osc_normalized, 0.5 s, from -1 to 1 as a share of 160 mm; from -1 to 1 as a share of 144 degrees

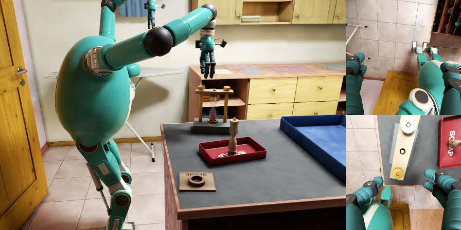R 452 -291 1132, 0 0 -100, 1 -100 0, 70, tips 0 -44 145, 12 43 147, -12 43 147. L 289 331 1297, 0 0 -100, 0 -100 0, 126, tips 0 75 145, 12 -74 147, -12 -74 147. Base. Camera 127 -1403 1355, 15 93 -34, 99 -16 -1

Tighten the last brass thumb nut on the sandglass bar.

[-0.028, 0.005, 0.005, 0.000, 0.000, 0.000, -0.11, 0.000, 0.000, 0.000, 0.000, 0.000, 0.000, 0.000, 0.000, 0.000, 0.000, 0.000, 0.000, 0.000, 0.000, 0.000, -1.00, 0.000, 0.000, 0.000, 0.000, 0.000, 0.000, 0.000, 0.000, 0.000, 0.000, 0.000, 0.000]
